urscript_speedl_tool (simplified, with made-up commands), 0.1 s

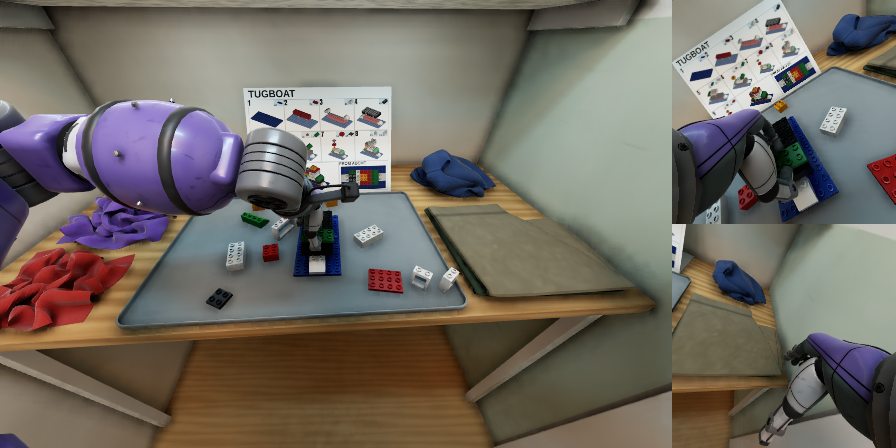R 451 204 160, 0 100 0, 48 0 88, 96, tips 15 -12 123, 21 106 124, 4 106 125, -13 107 122. L -36 302 329, 9 100 1, 2 1 -100, 16, tips 17 -25 107, 17 -67 108, 6 -44 65, -10 -42 58. Base. Head 21 39. Camera 369, 0 63 77, 100 0 0

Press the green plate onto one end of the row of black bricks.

right: speedl(in_tool([0.000, 0.000, 0.000, 0.00, 0.00, 0.00]), a=5)
right: rq_move(0)
right: set_thumb([0.000, 0.000, 0.000])
right: set_index([0.000, 0.000, 0.000])
right: set_middle([0.000, 0.000, 0.000])
right: set_ring([0.000, 0.000, 0.000])
left: speedl(in_tool([0.002, 0.004, 0.003, -0.02, 0.02, -0.01]), a=5)
left: rq_move(253)
left: set_thumb([0.010, -0.010, -0.009])
left: set_index([0.000, 0.000, 0.000])
left: set_middle([0.000, 0.000, 0.000])
left: set_ring([0.000, -0.010, -0.009])
set_base([0.000, 0.000, 0.00])
set_head([0.00, 0.00])
